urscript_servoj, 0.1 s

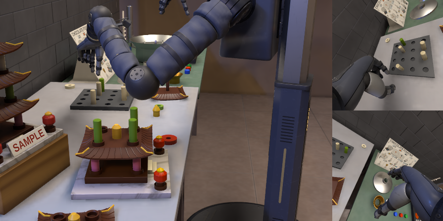R joints 95 84 -73 131 -102 79 -135, 438 -319 316, 0 0 -100, 100 5 0, 96, tips 15 -12 123, 21 106 124, 4 106 125, -13 107 122, -28 104 102. L joints 39 38 -29 109 55 -83 3, 543 181 167, 0 0 -100, -80 60 0, 19, tips 15 -24 124, 15 -71 126, 6 -44 74, -10 -40 66, -21 -39 60. Torso joints 672. Base. Camera -232 1452 540, 35 -87 -34, -93 -37 0
servoj([1.6555, 1.4624, -1.2824, 2.2808, -1.7727, 1.3820, -2.3576]) # right
rq_move(0) # right
set_thumb([0.015, -0.012, 0.123]) # right
set_index([0.021, 0.106, 0.124]) # right
set_middle([0.004, 0.106, 0.125]) # right
set_ring([-0.013, 0.107, 0.122]) # right
set_little([-0.028, 0.104, 0.102]) # right
servoj([0.6745, 0.6657, -0.5033, 1.9098, 0.9529, -1.4509, 0.0504]) # left
rq_move(206) # left
set_thumb([0.015, -0.024, 0.124]) # left
set_index([0.015, -0.071, 0.126]) # left
set_middle([0.006, -0.044, 0.074]) # left
set_ring([-0.010, -0.040, 0.066]) # left
set_little([-0.021, -0.039, 0.060]) # left
set_torso([0.672])
set_base([0.000, 0.000, 0.0000])

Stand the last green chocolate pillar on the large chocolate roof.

servoj([1.6549, 1.4634, -1.2826, 2.2800, -1.7717, 1.3805, -2.3586]) # right
servoj([0.7515, 0.5350, -0.5918, 1.7972, 0.8678, -1.4399, 0.0636]) # left
rq_move(205) # left
set_base([0.000, 0.000, 0.0001])
